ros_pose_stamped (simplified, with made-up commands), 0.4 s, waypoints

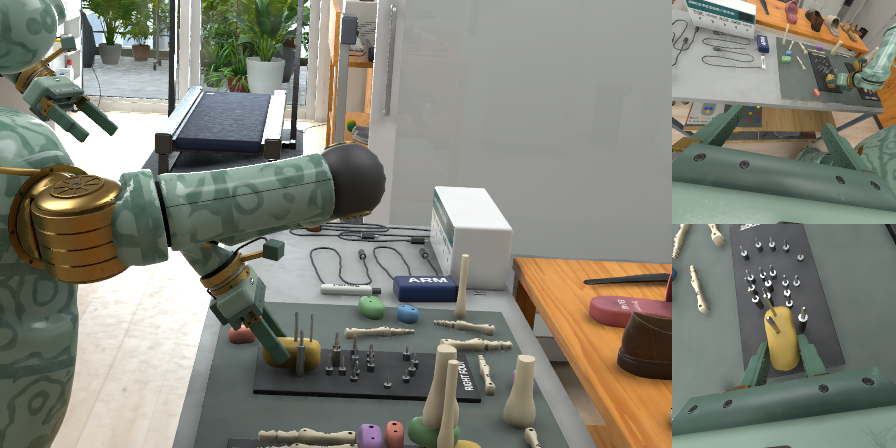R 428 -215 50, 41 -44 -80, -73 -69 0, 38. L 461 284 278, 37 -73 -57, -86 -51 9, 110. Base. Camera -525 -1144 635, 72 63 -28, 67 -74 6
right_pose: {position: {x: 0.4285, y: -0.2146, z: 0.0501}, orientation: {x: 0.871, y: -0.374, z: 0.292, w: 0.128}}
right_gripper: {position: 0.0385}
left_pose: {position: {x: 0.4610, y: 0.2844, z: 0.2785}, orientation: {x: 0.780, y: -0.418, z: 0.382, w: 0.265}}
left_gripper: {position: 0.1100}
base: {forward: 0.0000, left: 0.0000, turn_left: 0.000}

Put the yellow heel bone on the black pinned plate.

right_pose: {position: {x: 0.4295, y: -0.2152, z: 0.0458}, orientation: {x: 0.873, y: -0.372, z: 0.287, w: 0.126}}
right_gripper: {position: 0.0485}
left_pose: {position: {x: 0.4619, y: 0.2841, z: 0.2785}, orientation: {x: 0.780, y: -0.418, z: 0.382, w: 0.265}}
base: {forward: 0.0001, left: 0.0000, turn_left: 0.000}
